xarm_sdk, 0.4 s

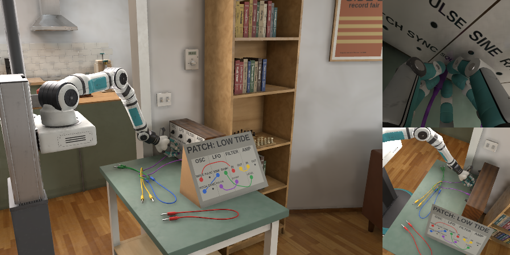R 734 343 72, 82 -1 -57, -18 -95 -25, 18, tips 0 -16 147, 15 -5 147, 10 13 147, -10 15 147, -17 -6 147. Base. Camera -114 -1311 735, 48 83 -27, 86 -50 -1
arm.set_servo_cartesian([734.4, 342.6, 72.1, -156.7, -51.4, -29.3])
arm.set_gripper_position(95)
arm.move_thumb(0.0, -15.8, 146.8)
arm.move_index(14.9, -5.2, 146.9)
arm.move_middle(9.6, 12.9, 146.8)
arm.move_ring(-10.3, 15.3, 147.3)
arm.move_little(-17.2, -5.7, 147.3)
base.move(0.0, 0.0, 0.0)

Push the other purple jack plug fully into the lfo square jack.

arm.set_servo_cartesian([749.2, 342.2, 73.9, -155.8, -52.0, -30.1])
arm.set_gripper_position(98)
arm.move_thumb(0.0, -15.9, 146.8)
arm.move_index(14.8, -5.3, 146.9)
arm.move_middle(9.6, 13.2, 146.4)
arm.move_ring(-10.2, -16.8, 130.3)
arm.move_little(1.8, 19.3, 130.3)
base.move(0.3, 0.0, 0.0)
